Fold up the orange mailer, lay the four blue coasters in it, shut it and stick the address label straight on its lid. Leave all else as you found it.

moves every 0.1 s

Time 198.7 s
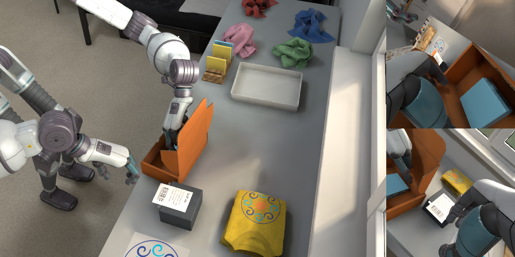C548 R444721402500600501600500497044t521526653i530590654m505591654e308669365 L491744456529595485545500589073t522506653i521379654m509445590e443714582

L508475548500497501500t500499500
L510483560500496501500
L510486563500495502500m500500501
L510487563501495502500
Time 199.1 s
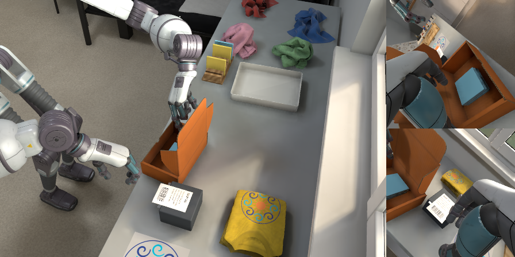C548 R444721402500600501600500497044t521526653i530590654m505591654e308669365 L495736481529595487539501592072t522505653i521379654m509446593e443713602

L510488562501495501500
L510488562501495501500
L511488562501494502500
L514488562501491502500
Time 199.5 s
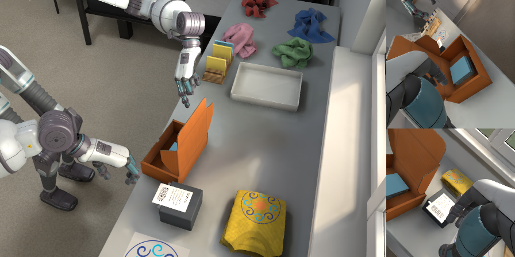C548 R444721402500600501600500497044t521526653i530590654m505591654e308669365 L500731507529595490531500595072t522505653i521379654m509446593e439709622

L516490561501488502500
L519492560500484502500e484486545
L522493558500480502500
L524494558500476501500
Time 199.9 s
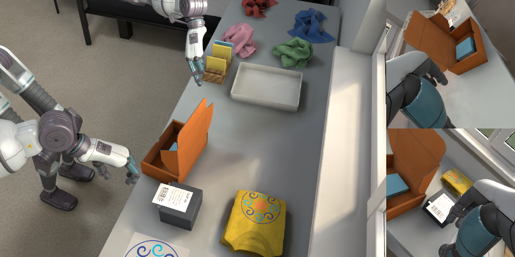C548 R444721402500600501600500497044t521526653i530590654m505591654e308669365 L508727532528596497506501600072t522505653i521379654m509446593e432704641

L525495557501474501500
L526496557501473501500
L526498557501472500500
L524503558503471498500
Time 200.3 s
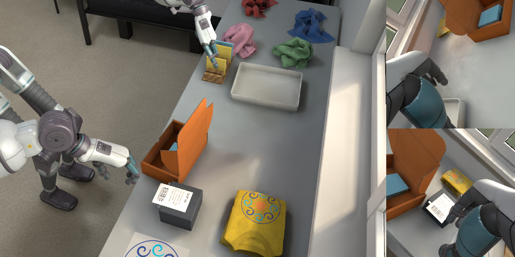C548 R444721402500600501600500497044t521526653i530590654m505591654e308669365 L519726557525596509466500594072t522505653i521379654m509446593e425699655

L523505558504470496500
L520508557506470494500
L519511557507470493500
L519513557508469493500
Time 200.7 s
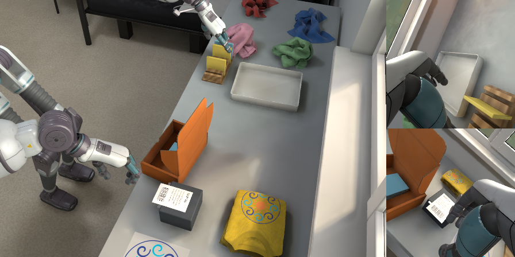C548 R444721402500600501600500497044t521526653i530590654m505591654e308669365 L527729582524593528429498570072t522505653i521379654m509446593e418696664

L519514557508469493500
L520514557509469493500
L519514553508471493500
L511509533506481495500
